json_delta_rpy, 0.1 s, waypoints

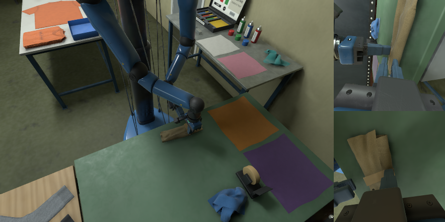R 490 79 186, 0 0 -100, 100 0 0, 0. L 400 78 204, 95 0 -31, -31 0 -95, 13. Base. Camera 896 -270 1007, -56 28 -78, 42 91 2

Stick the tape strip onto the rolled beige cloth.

{"right": {"position": {"x": -0.1, "y": -0.9, "z": -5.2}, "rotation": {"roll": 0.1, "pitch": 0.1, "yaw": 0.0}}, "left": {"position": {"x": 1.9, "y": 0.0, "z": -1.2}, "rotation": {"roll": -0.2, "pitch": 0.2, "yaw": -0.1}}, "base": {"forward": 0.6, "left": 0.1, "turn_left": 0.0}}
